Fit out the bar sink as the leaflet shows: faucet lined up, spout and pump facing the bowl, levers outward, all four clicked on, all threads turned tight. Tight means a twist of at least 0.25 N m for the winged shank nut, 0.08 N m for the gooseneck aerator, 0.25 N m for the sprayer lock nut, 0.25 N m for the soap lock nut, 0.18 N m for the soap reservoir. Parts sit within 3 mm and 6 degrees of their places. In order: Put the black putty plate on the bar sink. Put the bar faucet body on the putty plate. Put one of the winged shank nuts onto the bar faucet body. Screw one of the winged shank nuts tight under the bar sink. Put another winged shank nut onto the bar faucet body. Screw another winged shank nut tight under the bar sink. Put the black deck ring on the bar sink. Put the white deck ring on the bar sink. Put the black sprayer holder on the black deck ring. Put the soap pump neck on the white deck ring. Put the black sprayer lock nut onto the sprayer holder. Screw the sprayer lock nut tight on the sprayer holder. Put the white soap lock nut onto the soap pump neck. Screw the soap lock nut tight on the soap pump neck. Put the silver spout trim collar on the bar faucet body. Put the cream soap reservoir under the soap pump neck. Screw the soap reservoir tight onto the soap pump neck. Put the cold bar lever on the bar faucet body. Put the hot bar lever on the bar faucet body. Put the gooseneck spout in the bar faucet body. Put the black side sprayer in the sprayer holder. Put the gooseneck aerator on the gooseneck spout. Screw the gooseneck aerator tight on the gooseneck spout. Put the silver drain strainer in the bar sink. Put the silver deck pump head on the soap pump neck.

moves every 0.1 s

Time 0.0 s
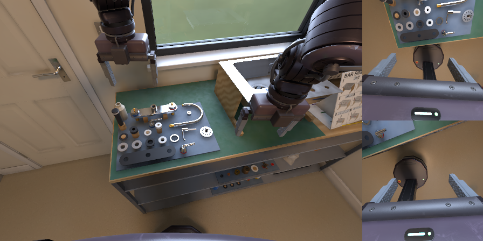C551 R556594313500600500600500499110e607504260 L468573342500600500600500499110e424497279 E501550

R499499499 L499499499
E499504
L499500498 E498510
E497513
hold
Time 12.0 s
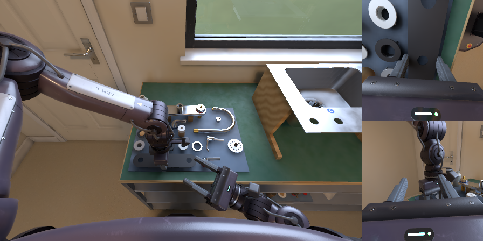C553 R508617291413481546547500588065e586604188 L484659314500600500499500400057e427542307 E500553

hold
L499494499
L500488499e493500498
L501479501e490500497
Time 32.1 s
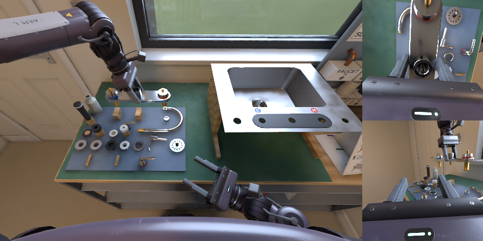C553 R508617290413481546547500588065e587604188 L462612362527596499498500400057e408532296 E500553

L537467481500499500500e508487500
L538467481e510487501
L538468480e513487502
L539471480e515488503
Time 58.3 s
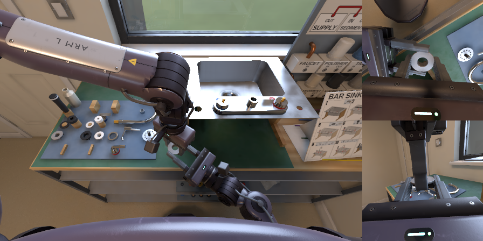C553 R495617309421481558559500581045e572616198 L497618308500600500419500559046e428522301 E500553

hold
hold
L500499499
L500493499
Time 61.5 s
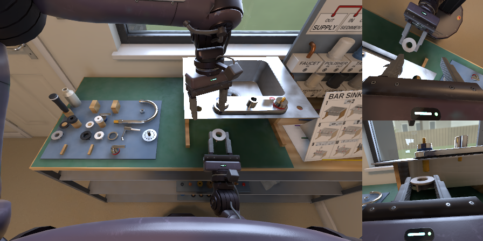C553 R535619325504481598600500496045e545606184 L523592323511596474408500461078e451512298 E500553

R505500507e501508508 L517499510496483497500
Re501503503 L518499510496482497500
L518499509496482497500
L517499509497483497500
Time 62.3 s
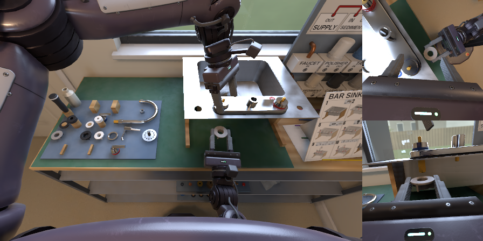C553 R537619327507482598600500493045e546608186 L539591334535591476442500418078e453525304 E500553

L518499511498483496500
R499499498500500500500 L517499511498482495500
L516499511498482495500
L515501510499483495500
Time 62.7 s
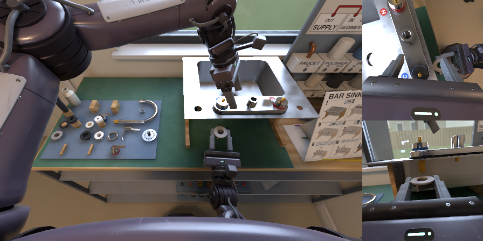C553 R536619327507482598600499493045e545608186 L547591339546587484466500406078e452531306 E500553

L512505508499483495500
L508510506499483495500
L504515504500485496500
L502518501500487496500
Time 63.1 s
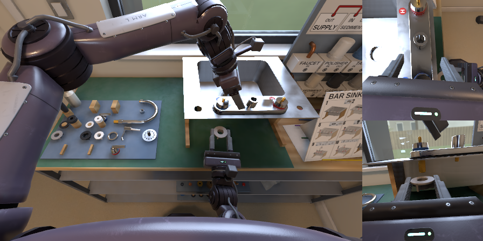C553 R536619327507482598600499493045e545608186 L551596343554584495491500400078e448539309 E500553

L500519500500491497500
L499519499500495498500
L500516499
L500511499500499500500
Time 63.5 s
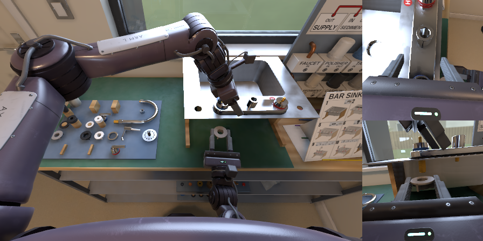C553 R536619327507482598600499493045e546608186 L551603343557582500501500400078e444546310 E500553

L500505498
L499501498
hold
L499499499500500500460
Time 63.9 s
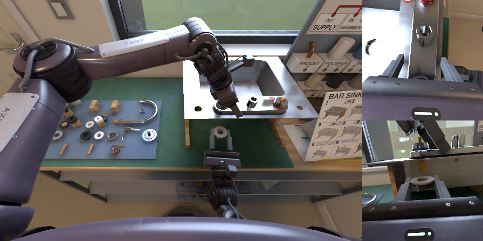C553 R536619327507482598600499493045e545608186 L551606343557582501501500400078e444547310 E500553

L499499499500500500460
L500499499500500500460
hold
L500499499501500500460
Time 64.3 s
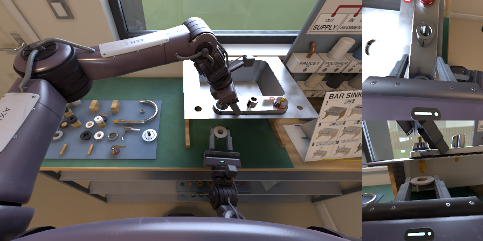C553 R536619327507482598600499493045e545608186 L551606343557582501501500400057e444547310 E500553

L499499499501500500460
L499499499500500500490
L499500499500500500490
L499500499501500500490
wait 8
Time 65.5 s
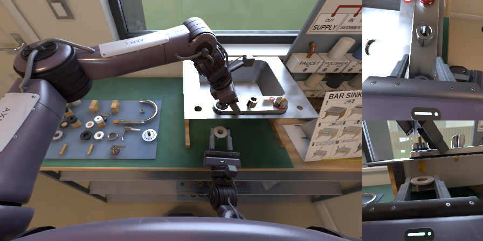C553 R536619327507482598600499493045e545608186 L551606343557582501501500400057e444547310 E500553

Re504503502
Re512505503
Re517506505
R499499501e515507506
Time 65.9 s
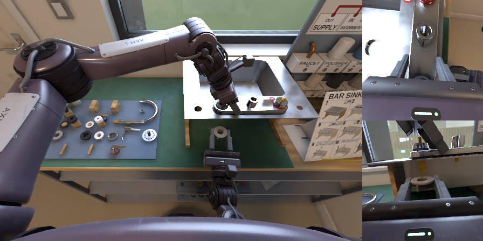C553 R536619327507482598600499493045e550609186 L551606343557582501501500400057e444547310 E500553

R499500506500501500500e508510510
R500501512500502500500e501512515
R500503518500503500500
R500503523500503500500
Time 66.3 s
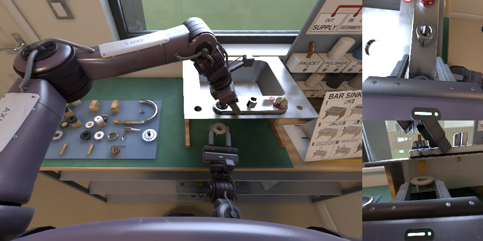C553 R536620332510482598599499490045e551614192 L551606343557582501501500400057e444547310 E500553

R501502525500503500500
R502501524500503500500
R502498519500503500500e498512523
R501495514500503500500e505510519
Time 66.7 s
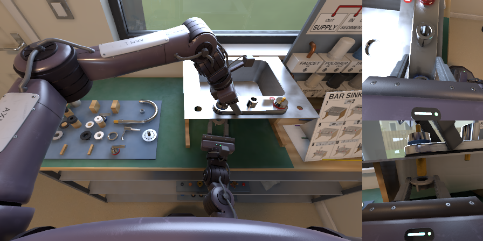C553 R537621342514481597599499486045e548620202 L551606343557582501501500400057e444547310 E500553

R501494508
R500493503
R499493500
R499495499
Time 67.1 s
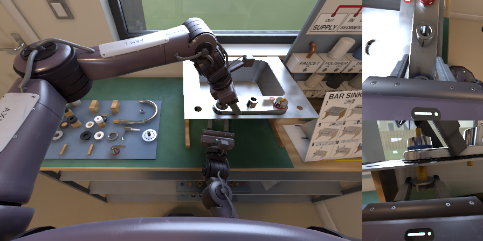C553 R538618345516482597599499484045e549621205 L551606343557582501501500400057e444547310 E500553

hold
hold
R499496499
R499493499500499500500
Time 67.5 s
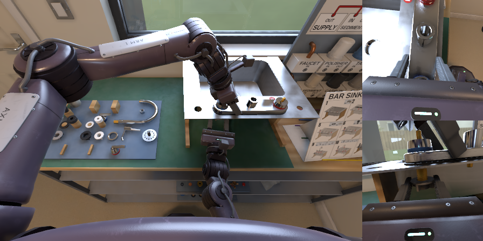C553 R538617345516481597599499484045e549621205 L551606343557582501501500400057e444547310 E500553

R498495500500493500500
R498496500500487499500
R498496499500485499500
R499496499501485499500
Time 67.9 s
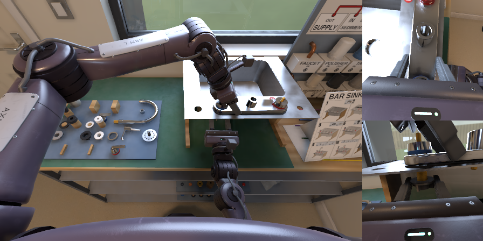C553 R537617345503482598600500497045e559621203 L551606343557582501501500400057e444547309 E500553

R498496499501484499500
R498497499501484499500
R498497499501485500500
R498496499501485500500
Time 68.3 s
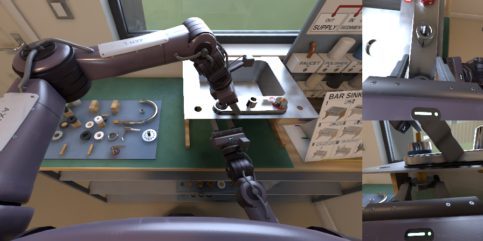C553 R536617345479482596598500522045e573620205 L551606343557582501502500400057e444547309 E500553

R498496499501484500500
R498497499501485500500
R499499499500492499500
R499500499500498500500
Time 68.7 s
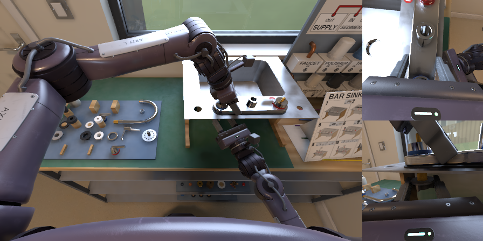C553 R536617345457482589590499543045e584618209 L551606343557582501501500400057e443547309 E500553

R499501499501500500500
R499502499
R499503499
hold
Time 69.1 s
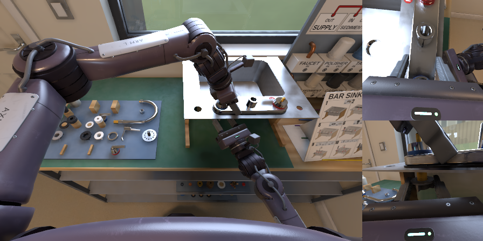C553 R536617345457481588590499543045e584619210 L551606343557582501501501400057e444547310 E500553

hold
R499501499
R499499499500500500510
hold
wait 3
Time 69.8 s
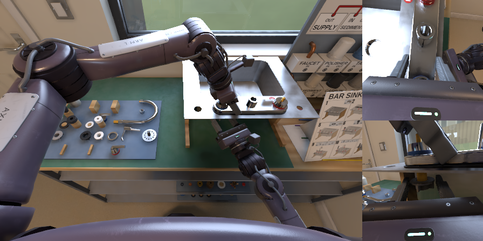C553 R536616345457481588590499543055e584618210 L551606343557582501501500400057e444547310 E500553

hold
hold
R499499498500503500500
R499499498499506500500
R500498498499509500500
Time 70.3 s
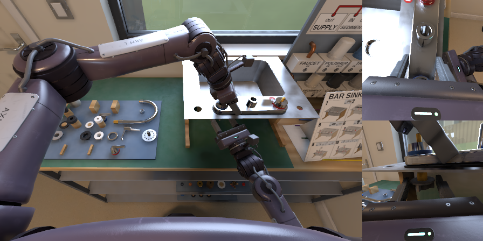C553 R536617345461482590592500539055e582619208 L551606343557582501501500400057e444547309 E500553

R501497498500512500500
R500497498500515500500
R500497498500516500500
R501497497500515500500
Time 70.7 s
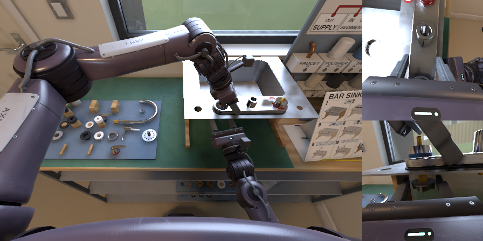C553 R537616345481482597598500519055e570620204 L551606343557582501502500400057e444547310 E500553

R501498497499514500500
R500498498500511500500
R499498498500507500500
R497499498500504500500
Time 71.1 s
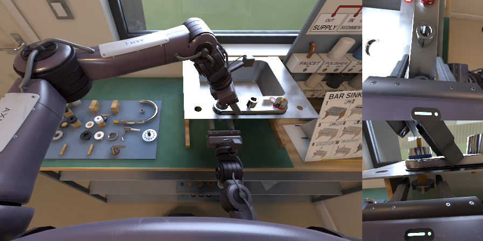C553 R537615344498483598600500502055e560620202 L551606343557582501502500400057e444547310 E500553

R495499500
R495499509
R496499518
R497499523 L500500498500501500500
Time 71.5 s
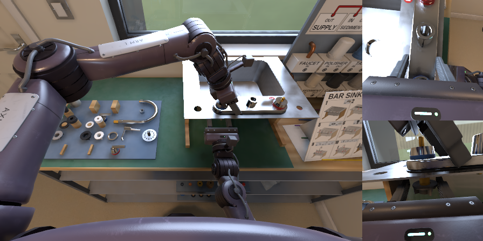C553 R536615348500482598600500500055e557622207 L551606343557582501502500400057e444547310 E500553

R498499521 L500500498
R503499513
R509499502
R508499489
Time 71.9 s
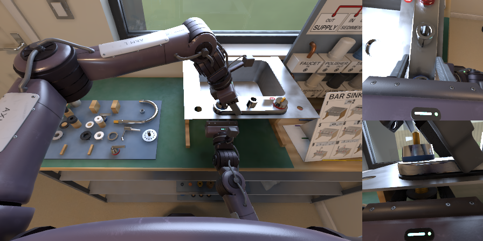C553 R538615354499482598600500501055e558624211 L551606343557582501501500400057e444547309 E500553

R503499479
R502499475
R501499477
R494500486
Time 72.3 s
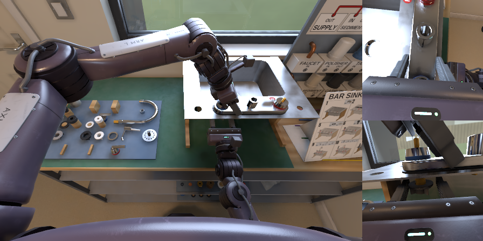C553 R538615345499483598600500501055e560621203 L552606343557582500501500400057e444547310 E500553

R490500496
R492499508
R496499518
R497499523
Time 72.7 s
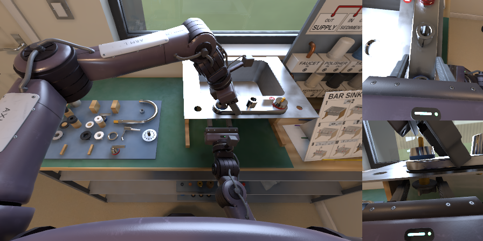C553 R536615348499482598600500501055e558622207 L551606343557582500501500400057e444547310 E500553

R499499521
R503499513
R508499502
R507500489
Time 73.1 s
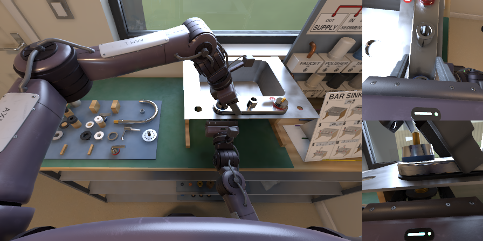C553 R538615354499482598600500501055e558624211 L551606343557582500501500400057e444547309 E500553

R503500479
R501499476
R502499477
R501499485
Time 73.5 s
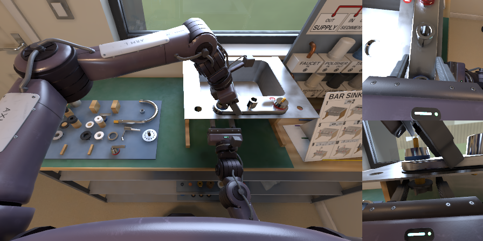C553 R539615345499483598600500501055e560621203 L551606343557582500501500400057e444547310 E500553

hold
hold
hold
R495499499
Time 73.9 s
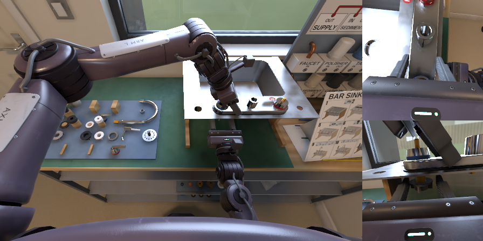C553 R538615344499483598600500502055e560620202 L552606343557582500501500400057e444547310 E500553

R490499501
R492500509
R496500518
R497500523
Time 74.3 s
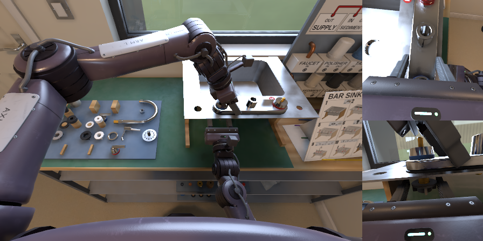C553 R536615348499482598600500501055e558622207 L551606343557582500501500400057e444547310 E500553

R499499522
R503499512
R508499502
R507499489
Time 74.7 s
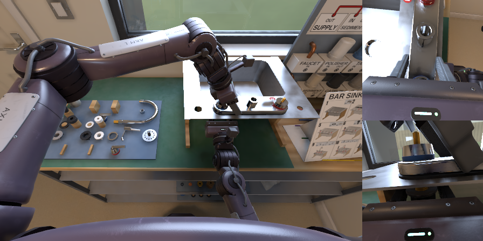C553 R537615354499482598600500501055e558624211 L551606343557582500501500400057e444547309 E500553

R503499479
R501499476
R501499477
R496500485
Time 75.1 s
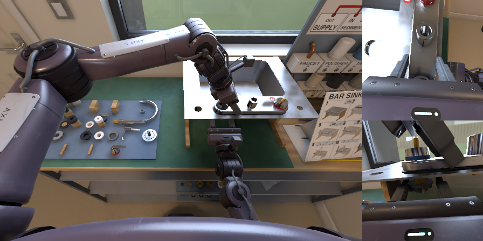C553 R539615345499483598600500501055e560621203 L551606343557582500501500400057e444547310 E500553

R489499496
R491499509
R496499519
R497500522
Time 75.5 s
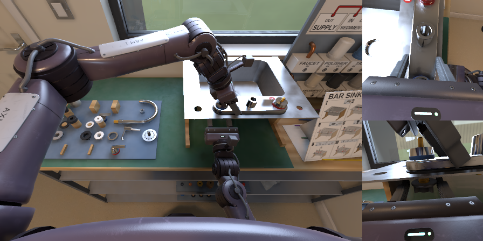C553 R536615348500482598600500500055e558622207 L551606343557582500501500400057e444547310 E500553

R498500521
R504500513
R508499502
R508499489
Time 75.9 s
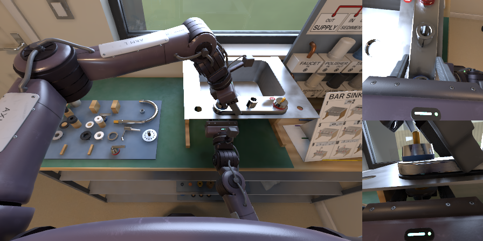C553 R537615354499482598600500501055e558624211 L551606343557582500501500400057e444547309 E500553

R503499479
R502499475
R500499477
R496499486
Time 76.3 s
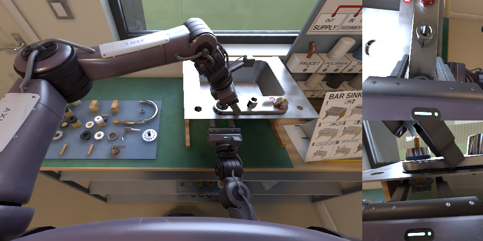C553 R538615346499483598600500501055e560621203 L552606343557582500501500400057e444547310 E500553

R491500496
R492500509
R496499519
R497499522
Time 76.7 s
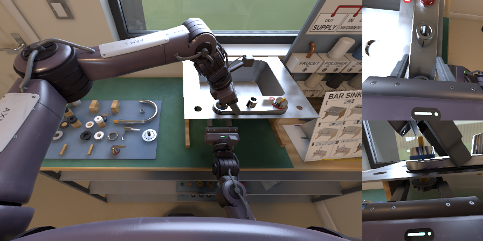C553 R536615349500482598600500500055e558622207 L551606343557582500501500400057e444547310 E500553

R498499521
R503500513
R509499502
R508499488
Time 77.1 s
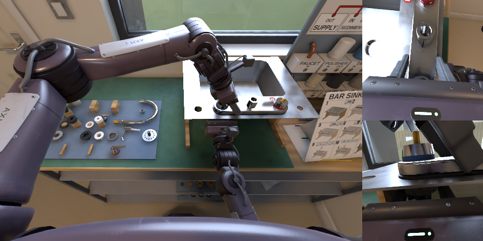C553 R538615354499482598600500501055e558624211 L551606343557582500501500400057e444547309 E500553

R503499479
R502499475
R500499477
R498500486
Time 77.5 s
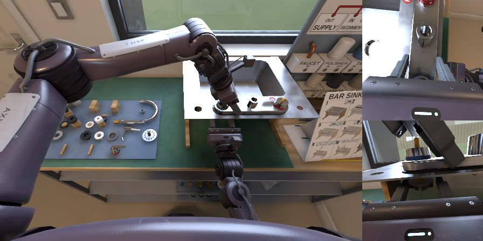C553 R538615345499483598600500501055e560621203 L552606343557582500501500400057e444547310 E500553

R496500494
hold
hold
R498499499
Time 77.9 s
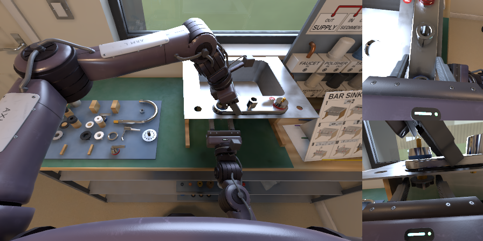C553 R538615344499482598600500501055e559620202 L551606343557582500501500400057e444547310 E500553

hold
hold
hold
R500495500
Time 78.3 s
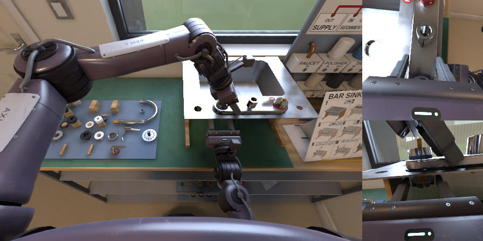C553 R537615344499483598600500501055e559620202 L551606343557582500501500400057e444547310 E500553

R500491500
R497492499
R494497500
R495499509
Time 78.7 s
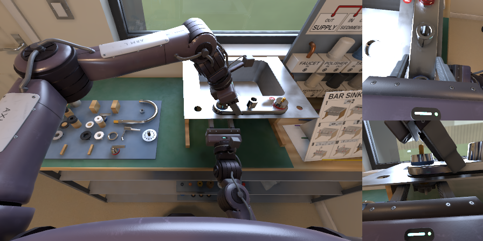C553 R536612345499482598600500501055e559621203 L551606343557582500501500400057e444547310 E500553

R496499518
R498499522
R499500521
R504500513
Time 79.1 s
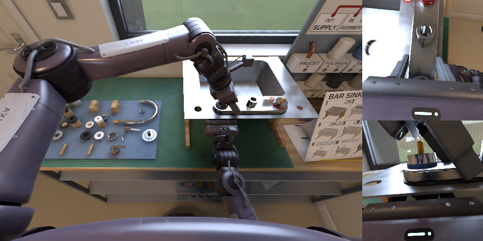C553 R536612354499482598600500501055e557624211 L551606343557582500501500400057e444547310 E500553

R509499501
R507499488e502497490
R503499479
R502499476
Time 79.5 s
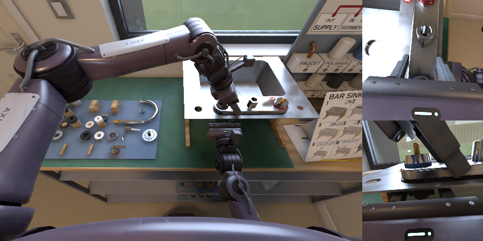C553 R539612349499483598600500501055e558623207 L552606343557582501501500400057e444547310 E500553

R502499477
R495500485
R491500495
R492499508
